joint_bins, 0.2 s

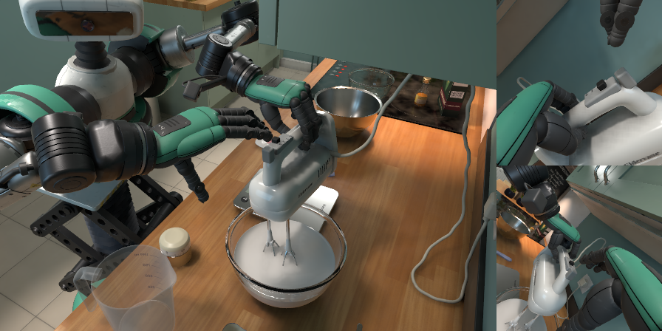R joints 91 87 -51 109 134 -55 -38, 472 -260 314, 41 41 -81, 42 71 57, 96, tips 15 -13 123, 21 106 124, 4 106 125, -13 107 122, -28 104 102. L joints 120 14 -87 98 45 -75 76, 556 -119 273, 53 -9 -84, -81 24 -54, 0, tips 15 -41 121, 22 -53 122, 6 -47 120, -10 -44 55, -22 -42 51. Torso joints 229. Base. Camera 631 -657 632, -25 76 -61, 95 31 0

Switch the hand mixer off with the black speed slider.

124 119 126 131 119 135 133 255 128 128 128 128 128 128 128 128 128 128 128 128 128 128 128 128 128 128 128 128 128 128 0 128 128 128 128 128 128 128 128 128 128 128 128 128 128 128 128 128 128 128
